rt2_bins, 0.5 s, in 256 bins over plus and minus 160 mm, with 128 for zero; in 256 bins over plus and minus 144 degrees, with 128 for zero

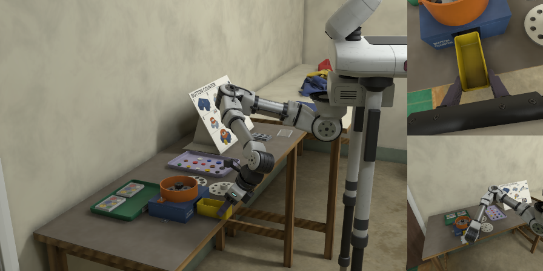R 570 297 34, 53 -17 -83, -29 -96 1, 49. Base. Camera 363 1716 781, 18 -93 -32, -98 -18 -3

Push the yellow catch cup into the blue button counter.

0 170 115 125 128 128 128 163 128 128 128
